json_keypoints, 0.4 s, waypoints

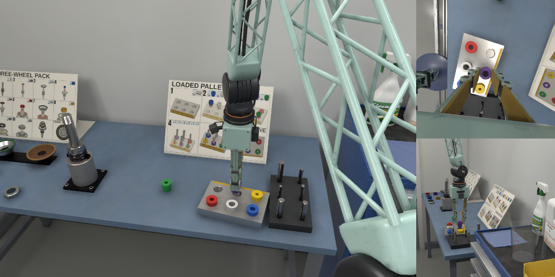R 282 -598 91, 1 0 -100, 0 -100 0, 36. Base. Camera 217 219 816, 16 -81 -56, -98 -17 -2
{"arm": {"points": [281.7, -597.9, 211.2, 282.4, -570.1, 91.2, 282.4, -626.0, 91.2]}, "base": [0.0, 0.0, 0.000]}

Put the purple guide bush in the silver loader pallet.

{"arm": {"points": [277.9, -597.7, 206.2, 276.8, -574.4, 86.3, 276.9, -620.8, 86.2]}, "base": [-0.1, -0.1, 0.000]}
